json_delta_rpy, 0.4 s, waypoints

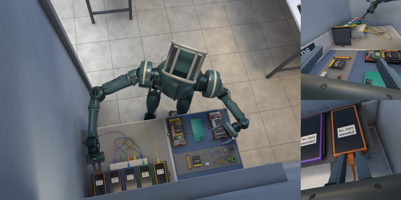R 665 -420 988, 73 23 -64, 29 -96 0, 20. L 349 320 1000, 55 -83 -7, -80 -50 -35, 110. Base. Camera 690 -162 2515, -33 0 -94, -13 99 5

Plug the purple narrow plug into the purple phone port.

{"right": {"position": {"x": -45.9, "y": -17.1, "z": 41.8}, "rotation": {"roll": -0.1, "pitch": 0.4, "yaw": -6.9}}, "base": {"forward": 0.1, "left": 0.0, "turn_left": 0.0}}
